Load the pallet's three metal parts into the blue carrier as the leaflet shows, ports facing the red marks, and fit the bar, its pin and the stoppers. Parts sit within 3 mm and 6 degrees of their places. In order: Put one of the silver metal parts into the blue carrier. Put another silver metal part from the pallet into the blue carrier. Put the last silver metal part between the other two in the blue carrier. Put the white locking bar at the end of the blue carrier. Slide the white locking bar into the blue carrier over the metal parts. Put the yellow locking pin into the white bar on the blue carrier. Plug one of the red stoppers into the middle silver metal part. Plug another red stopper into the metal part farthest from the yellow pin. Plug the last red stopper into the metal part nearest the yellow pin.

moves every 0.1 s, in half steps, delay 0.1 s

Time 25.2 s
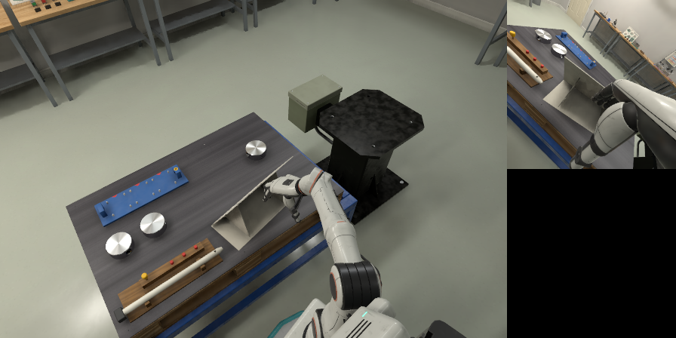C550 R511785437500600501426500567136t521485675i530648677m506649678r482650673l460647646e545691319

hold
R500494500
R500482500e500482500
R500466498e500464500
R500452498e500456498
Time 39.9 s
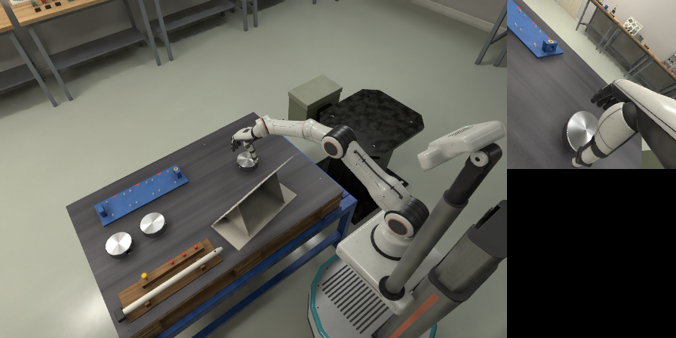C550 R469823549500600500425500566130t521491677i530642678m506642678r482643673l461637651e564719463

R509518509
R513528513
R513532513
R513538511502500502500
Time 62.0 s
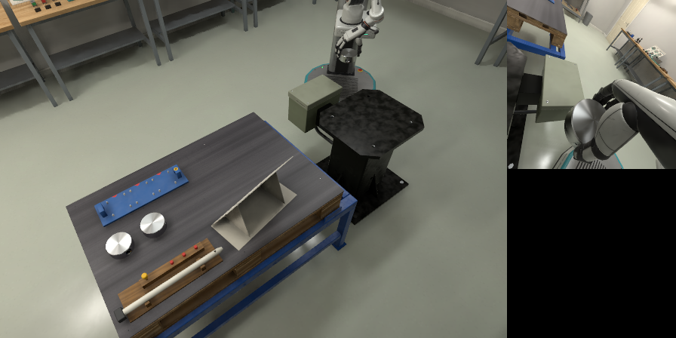C550 R642813763500600500400500498111t521502677i530635678m505634678r482630673l462631654e666674840

B502426557
B502427557
B503427557
B502429556
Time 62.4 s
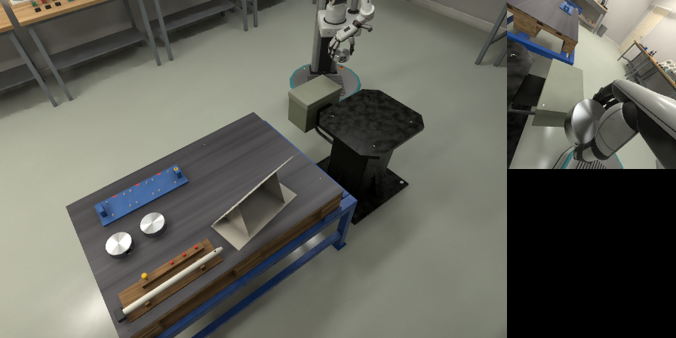C550 R631813765500600500402500480111t521502677i530635678m505634678r482630673l462631654e640674845

B502429556
B502432553
B502434552
B501436550
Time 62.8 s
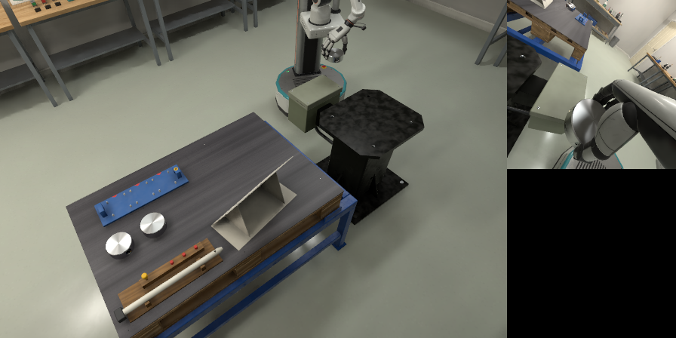C550 R620813765500600500407500464111t521502677i530635678m505634678r482630673l462631654e616674845

B501437549
B501441546
B501444544
B501447542
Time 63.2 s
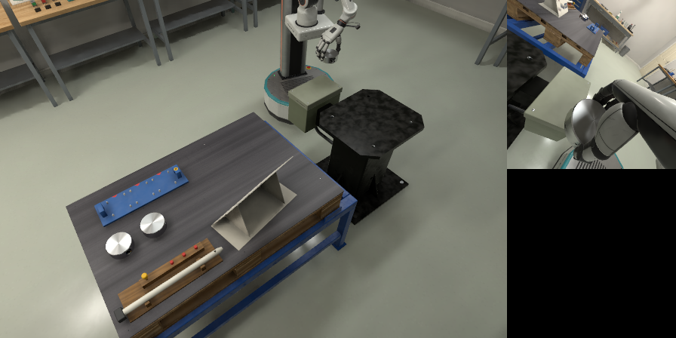C550 R611813764500600500413500451111t521502677i530635678m505634678r482630673l462631654e595674842

B501450539
B500454536
B500456534
B500460531
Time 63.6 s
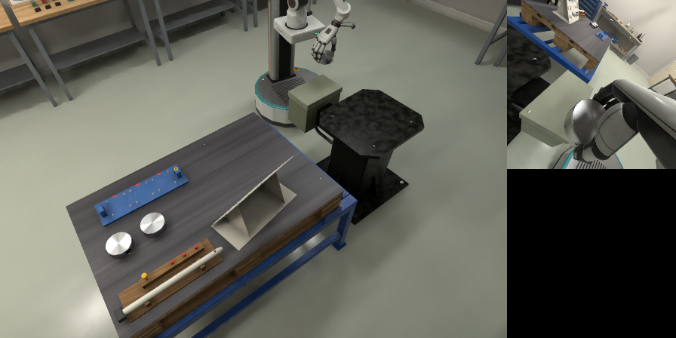C550 R604813761500600500420500441111t521502677i530635678m505634678r482630673l462631654e579674837

B500464528
B500468525
B500472522
B500477519
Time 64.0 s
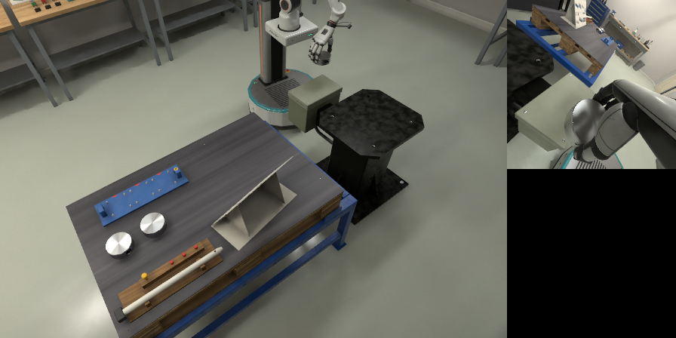C550 R599813759500600500425500434111t521502677i530635678m505634678r482630673l462631654e567674833

B500482515
B500485512
B500489508
Rt499526500m502490499 B500494504
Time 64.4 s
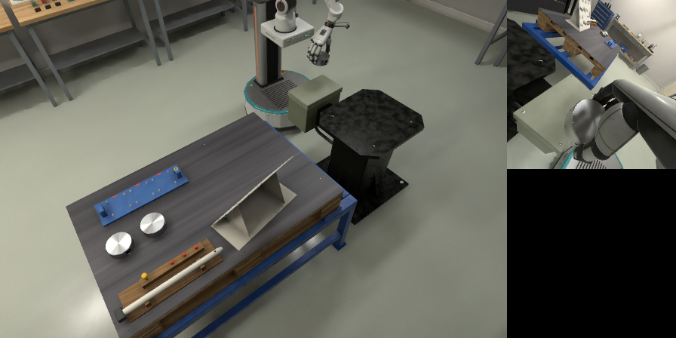C550 R596813758500600500428500430111t521502677i530635678m505634678r482630673l462631654e561674830

hold
hold
hold
hold
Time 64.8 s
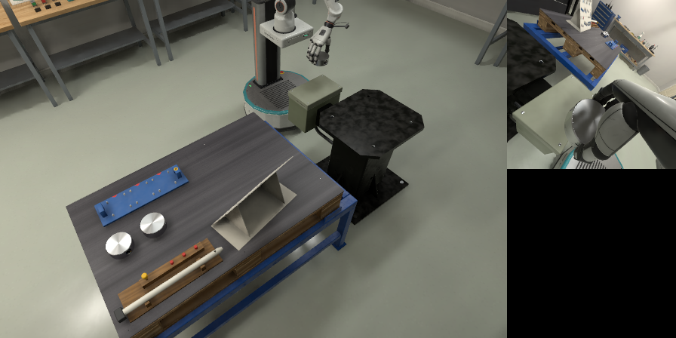C550 R596813757500600500429500430111t520502677i530635678m506634678r482630673l462631654e560674829

hold
B500498500
B500494500
B501489500
B501484501
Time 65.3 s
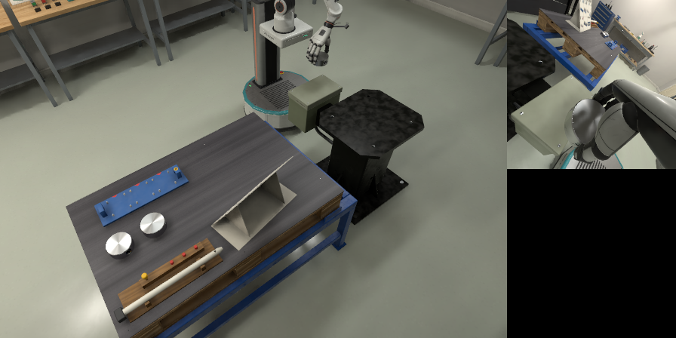C550 R595813757500600500429500430111t520502677i530635678m506634678r482630673l462631654e559674829

B501478501
B502473500
Rt501526500 B502469500
B502465501
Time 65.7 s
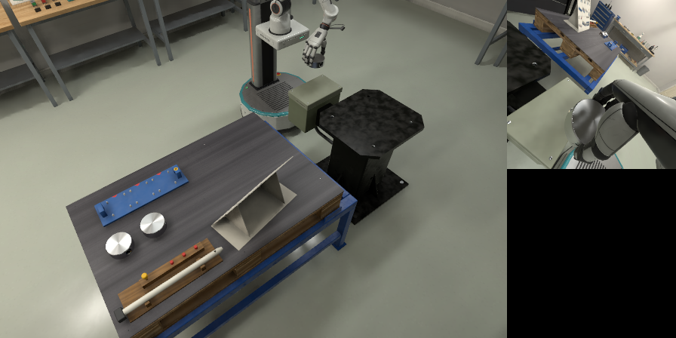C550 R586813751500600500429500430111t520502677i530634678m506634678r482630673l462631654e552674823

B503460501
B503456501
B503451501
B503448501
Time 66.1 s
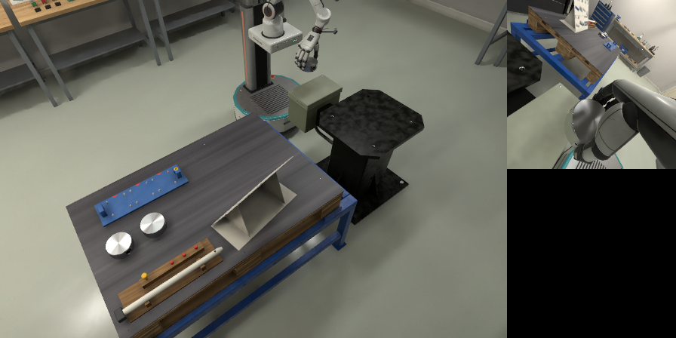C550 R570813738500600500429500429111t520502677i530634678m506634678r482630673l462631654e534674810

B504444502
B504441502
B503439501
Rt502526500 B503436501
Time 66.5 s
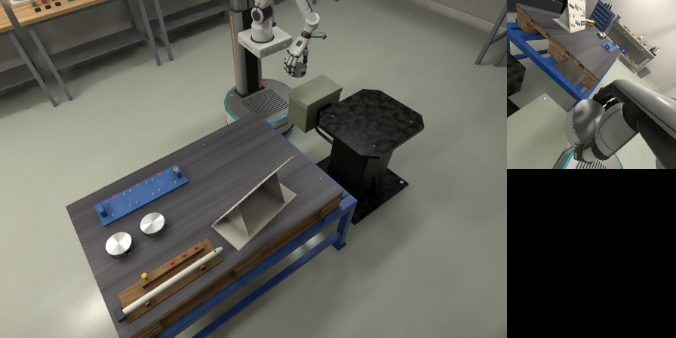C550 R553813725500600500430500429111t521502677i530634678m506634678r482630673l462631654e519674799

B504433502
B505430502
B505430501
B505429502
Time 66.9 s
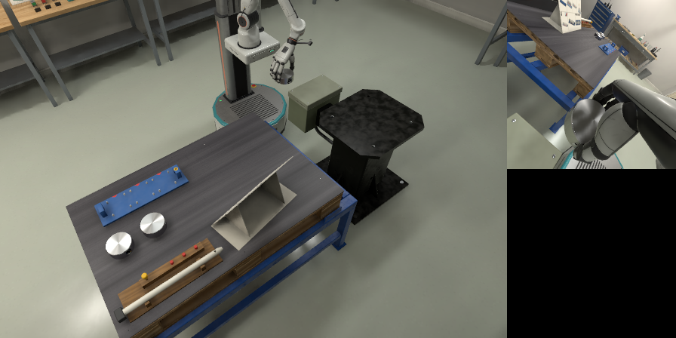C550 R529813708500600500430500429111t522502677i530634678m506634678r482630673l462631654e495674781

B504428502
B504425502
B505424502
B505426502
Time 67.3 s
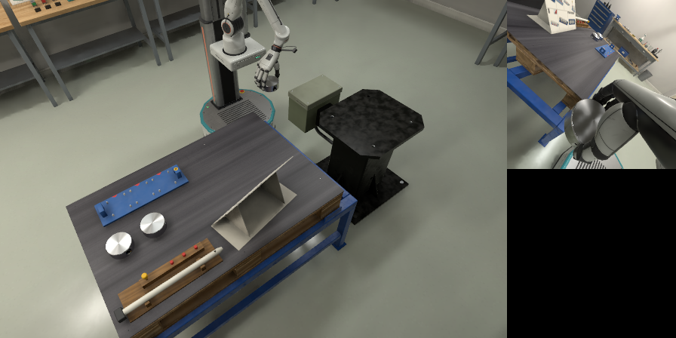C550 R504813689500600500430500428111t522502677i530634678m506634678r482630673l462631654e470674762

B505426501
B504427501
B504428502
B505428502
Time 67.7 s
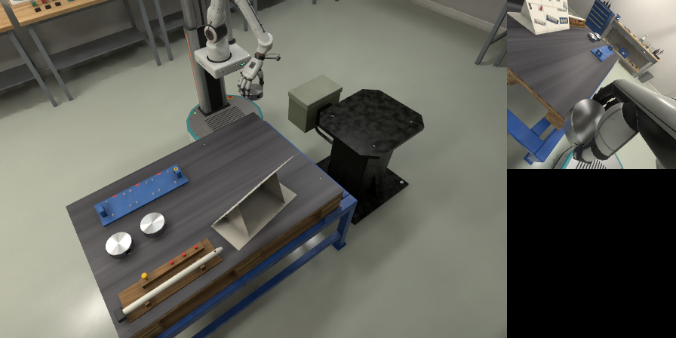C550 R476813667500600500431500428111t522502677i530634678m506634678r482630673l462631654e438674738

B505430502
B504432501
B503437501
B504439502
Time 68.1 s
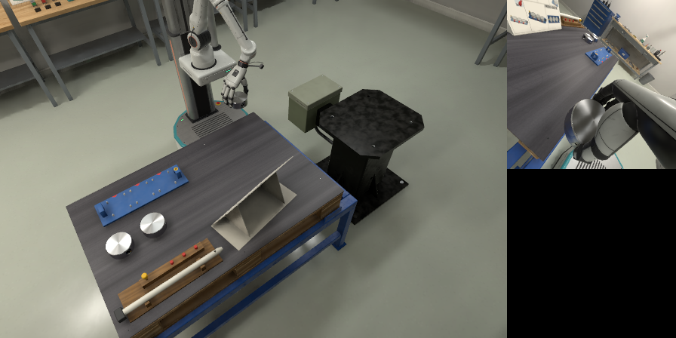C550 R453813649500600500431500428111t522502677i530634678m506634678r482630673l462631654e415674720

B504441502
B504444501
B503448501
B503451501
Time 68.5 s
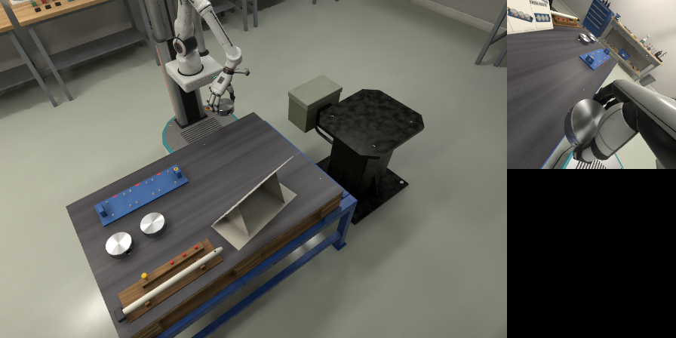C550 R436813636500600500431500427111t522502677i530634678m506634678r482630673l462631654e400674708

B503456501
B503460501
B502465501
B502469501
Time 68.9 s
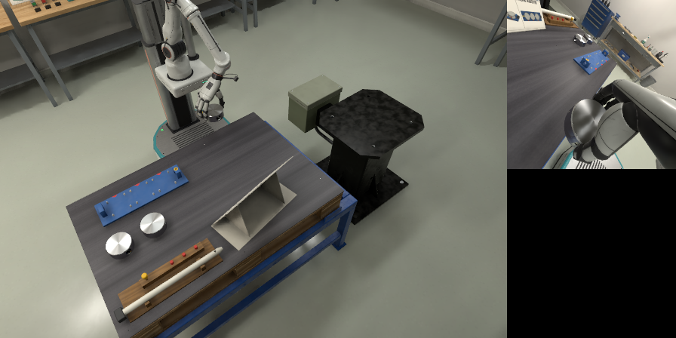C550 R422813624500600500431500427111t522502677i530634678m506634678r482630673l462631654e385674696

B501474501
B501479500
B501484500
B501488500
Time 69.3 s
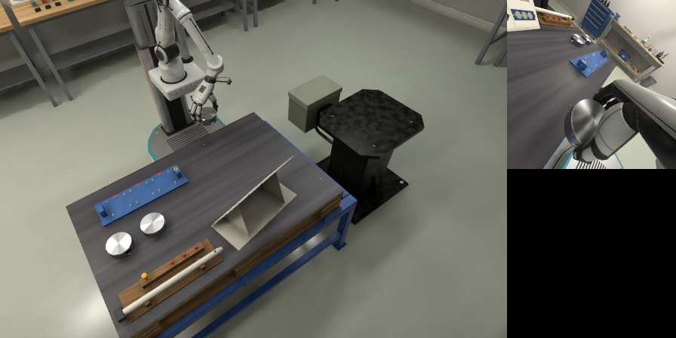C550 R413813618500600500432500427111t522502677i530634678m506634678r482630673l462631654e375674689

B500493500
hold
B500496500
B501491501
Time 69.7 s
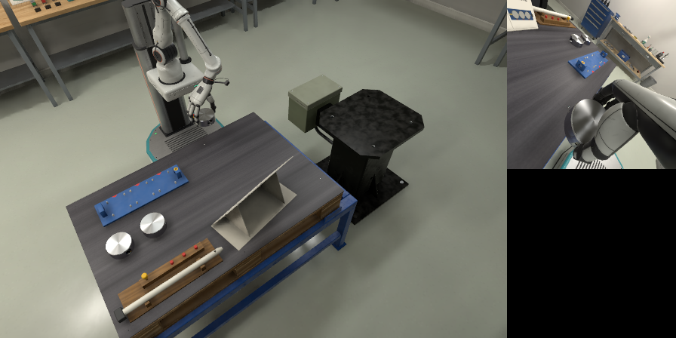C550 R411813616500600500432500427111t522502677i530634678m506634678r482630673l462631654e373674687

Rt500526500m500491500 B501485501
B501480500
B502475501
B502470501
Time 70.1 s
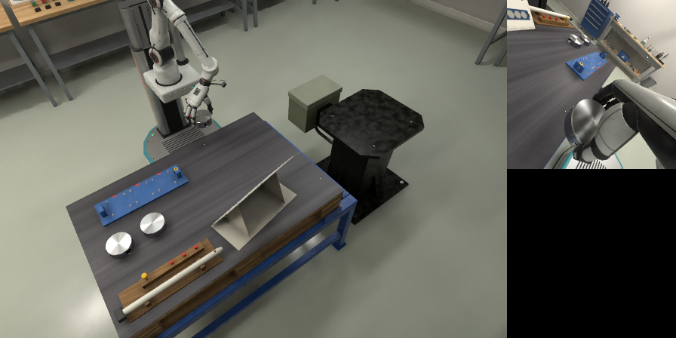C550 R406813612500600500432500427111t522502677i530634678m506634678r482630673l462631654e368674683

B502465501
B503460501
B503456502
B503452502
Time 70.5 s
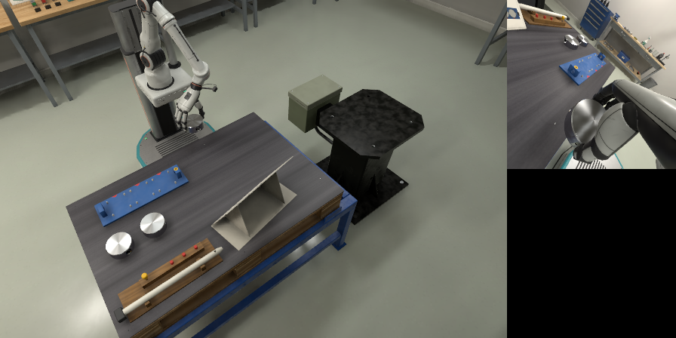C550 R392813601500600500432500427111t522502677i530634678m506634678r482630673l462631654e353674671

B503448501
B504444501
B504441502
B504439502
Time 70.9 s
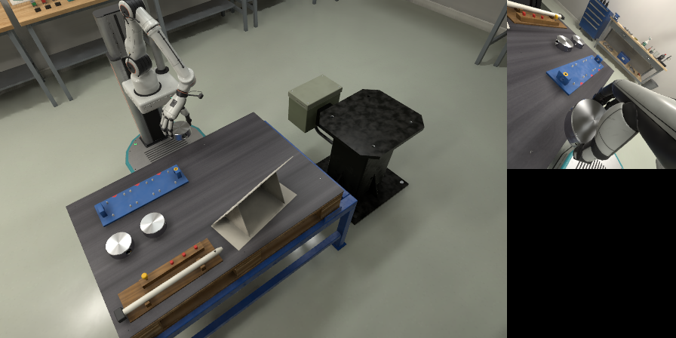C550 R376813588500600500432500426111t522502677i530634678m506634678r482630673l462631654e339674660

B504434502
B505432502
B505431503
B505429503
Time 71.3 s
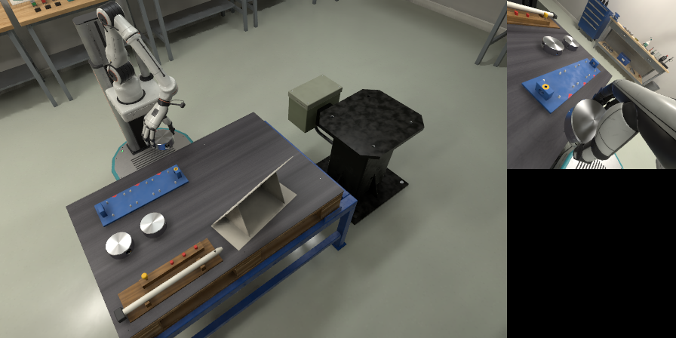C550 R355813570500600500433500426111t522502677i530634678m506634678r482630673l462631654e318674642

B504427502
B504427502
B505426503
B505426503
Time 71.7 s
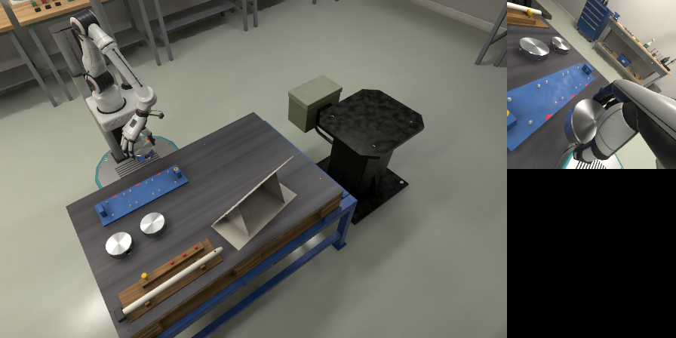C550 R328813548500600500434500425111t522502677i530634678m506634678r482630673l462631654e287674617

B505427502
B505426502
B505427502
B505429502
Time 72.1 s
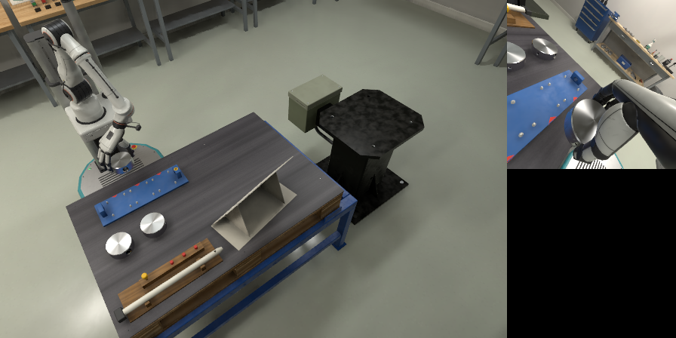C550 R307813530500600500434500425111t522502677i530634678m506634678r482630673l462631654e269674601

Rt499526500 B504430502
B504432503
B504436502
B504439502
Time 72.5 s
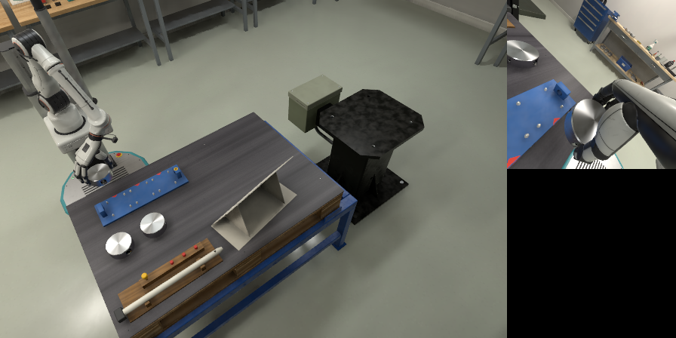C550 R284813511500600500435500424111t520502677i530634678m506634678r482630673l462631654e246674582

B504442502
B504444502
B504447502
B503452501
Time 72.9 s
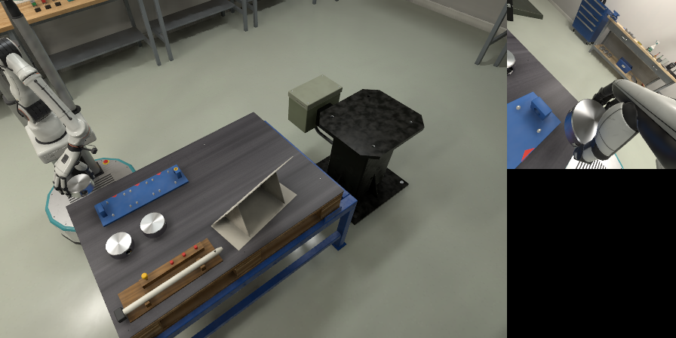C550 R266813494500600500435500424111t520502677i530634678m506634678r482630673l462631654e226674565

B503456501
B502461501
B502465502
B502470501
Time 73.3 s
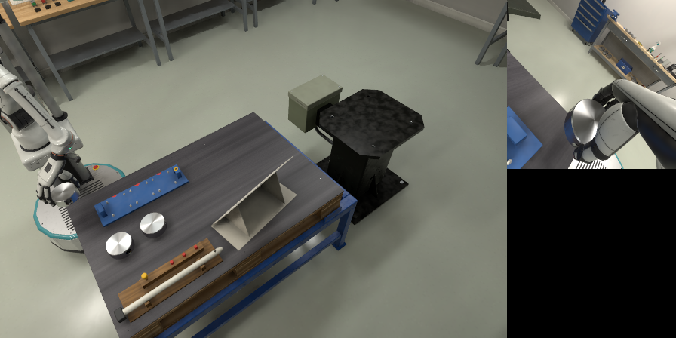C550 R252813482500600500435500424111t520502677i530634678m506634678r482630673l462631654e212674552

B502475501
B501481501
B501485500
B501490500
